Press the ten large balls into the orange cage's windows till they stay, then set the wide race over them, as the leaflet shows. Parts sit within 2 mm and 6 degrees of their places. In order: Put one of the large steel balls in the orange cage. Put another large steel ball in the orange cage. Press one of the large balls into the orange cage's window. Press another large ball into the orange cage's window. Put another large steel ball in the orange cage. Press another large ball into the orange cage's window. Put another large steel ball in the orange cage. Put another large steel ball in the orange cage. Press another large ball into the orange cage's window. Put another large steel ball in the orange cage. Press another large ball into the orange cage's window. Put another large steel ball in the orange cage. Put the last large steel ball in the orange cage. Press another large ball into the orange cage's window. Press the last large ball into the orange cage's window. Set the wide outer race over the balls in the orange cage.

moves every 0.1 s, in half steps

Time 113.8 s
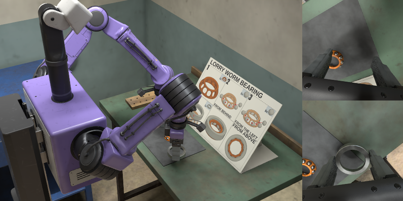C533 R517745539500600499488499401070e513636472 L504743591501600500513500599087e443633597

R491490623 L424470616e416478569
R492498622 L422474615e414484564
R492504622 L421476617e413490557
R490514618 L420478619e411496552
R492522610 L421480617e413502548
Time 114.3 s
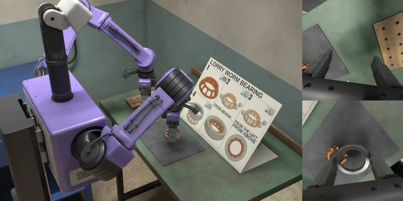C533 R515745566499600499488499401070e510644493 L487737616501600500513500599087e423629611

R494528582 L422482615e416506543
R498530553 L428484607e424508535
R500520522 L440488588e440510526
R501510507 L457490563e460508518
L476496535e479504510
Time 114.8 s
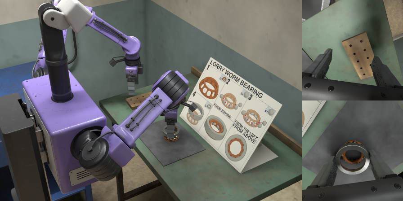C533 R514750575500600500488500401070e508652503 L473734636501600499513501599087e407631619

Le494502504
R501500498
hold
L500498500
hold
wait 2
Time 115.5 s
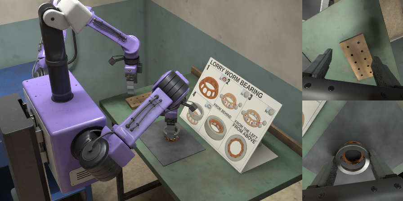C533 R514750575500600500488500401070e508652503 L473734637500600500513500599087e406631619

L500498500
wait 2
R501506498
R502514496
R502518496
R501518498
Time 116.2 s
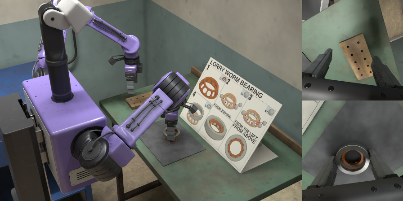C533 R514752575500600500488500401070e508653503 L473734637500600500513500599087e406631619

R500514500
R500512500
R500508500
hold
R498502499
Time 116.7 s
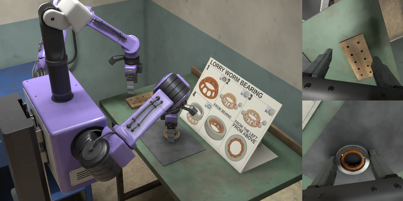C533 R514755575500600500488500401070e509654504 L473734637500600500513500599087e406631619

hold
hold
hold
R500500500500500500524
hold
hold
